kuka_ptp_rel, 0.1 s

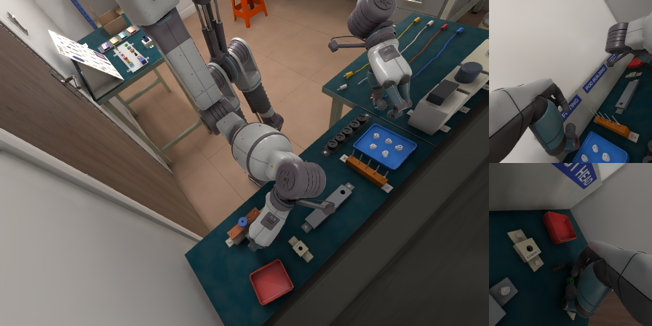R joints 12 0 17 103 -47 -113 50, 420 -463 804, -40 3 -92, -5 -100 -1, 9, tips 24 38 133, 26 80 135, 8 54 93. L joints 73 43 -98 119 2 -39 68, 581 -53 966, 36 -24 -90, -61 67 -42, 14, tips 24 -34 133, 26 -83 135, 9 -54 93. Torso joints 569. Camera 612 -537 1470, -47 29 -83, 78 58 -24

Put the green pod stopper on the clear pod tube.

R: GRIP(5.7)
R: SET_index({index_x 0.1, index_y -1.1, index_z 0.2})
L: GRIP(14.2)
